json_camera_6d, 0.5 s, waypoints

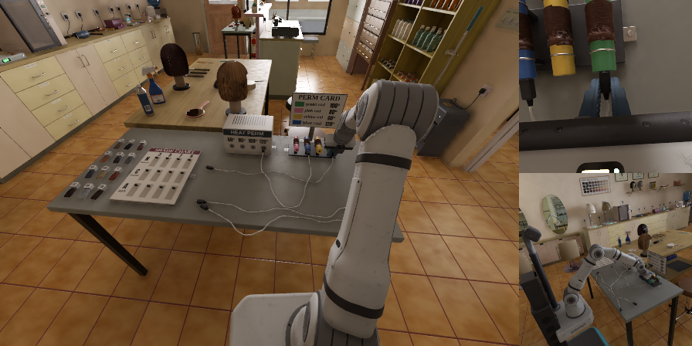R 329 -89 887, 5 39 92, 99 7 -8, 13. Base. Camera 609, 0 -72 -69
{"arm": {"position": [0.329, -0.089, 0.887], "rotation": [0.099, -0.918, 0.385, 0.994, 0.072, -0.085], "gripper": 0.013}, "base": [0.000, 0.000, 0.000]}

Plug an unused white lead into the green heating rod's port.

{"arm": {"position": [0.329, -0.088, 0.886], "rotation": [0.100, -0.917, 0.386, 0.994, 0.073, -0.085], "gripper": 0.029}, "base": [0.000, 0.000, 0.000]}
